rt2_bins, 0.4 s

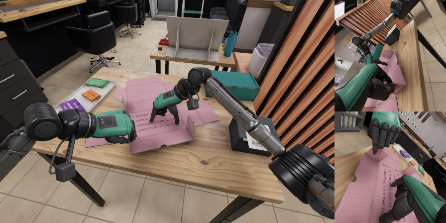R 541 -44 16, 1 0 -100, 22 98 0, 58, tips 13 -3 125, 15 96 127, 7 44 74, -9 41 66, -21 39 59. L 436 74 55, 28 -10 -95, -25 95 -18, 0, tips 15 -41 123, 17 -53 125, 7 -45 63, -10 -43 56, -22 -41 51. Base. Head -6 34. Camera 162 -9 433, 71 -9 -69, -10 -99 2

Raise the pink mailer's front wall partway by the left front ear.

0 128 148 145 128 128 143 61 129 130 129 128 129 128 128 128 128 128 128 128 128 128 128 128 128 128 128 128 128 253 128 128 128 128 128 128 128 128 128 128 128 128 128 128 128 128 128 128 128 128
